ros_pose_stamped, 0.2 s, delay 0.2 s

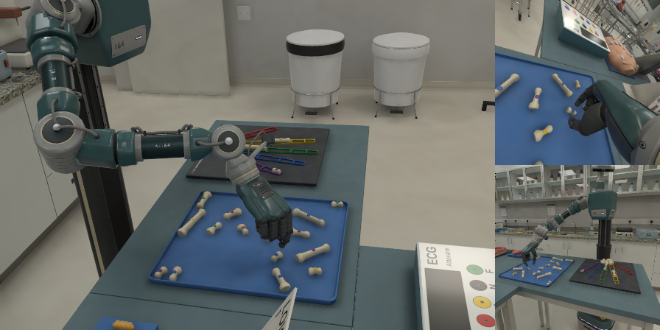R 629 -215 50, -1 2 -100, 96 -27 -2, 15, tips 15 26 124, 15 68 125, 6 44 74, -10 40 66, -21 39 60. Base. Camera 1037 -984 687, -45 76 -47, 87 48 -6
pose: {position: {x: 0.6294, y: -0.2146, z: 0.0501}, orientation: {x: -0.798, y: -0.603, z: 0.000, w: 0.010}}
gripper: {position: 0.0148}
thumb: {thumb_x: 0.0149, thumb_y: 0.0259, thumb_z: 0.1240}
index: {index_x: 0.0149, index_y: 0.0680, index_z: 0.1255}
middle: {middle_x: 0.0059, middle_y: 0.0435, middle_z: 0.0742}
ring: {ring_x: -0.0098, ring_y: 0.0400, ring_z: 0.0660}
little: {little_x: -0.0211, little_y: 0.0387, little_z: 0.0600}
base: {forward: 0.0000, left: 0.0000, turn_left: 0.000}

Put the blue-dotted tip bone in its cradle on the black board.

pose: {position: {x: 0.6382, y: -0.2260, z: 0.0370}, orientation: {x: -0.816, y: -0.578, z: 0.002, w: 0.008}}
gripper: {position: 0.0144}
thumb: {thumb_x: 0.0151, thumb_y: 0.0255, thumb_z: 0.1240}
index: {index_x: 0.0151, index_y: 0.0683, index_z: 0.1255}
middle: {middle_x: 0.0057, middle_y: 0.0438, middle_z: 0.0745}
ring: {ring_x: -0.0100, ring_y: 0.0403, ring_z: 0.0656}
little: {little_x: -0.0207, little_y: 0.0386, little_z: 0.0600}
base: {forward: 0.0000, left: -0.0001, turn_left: 0.000}
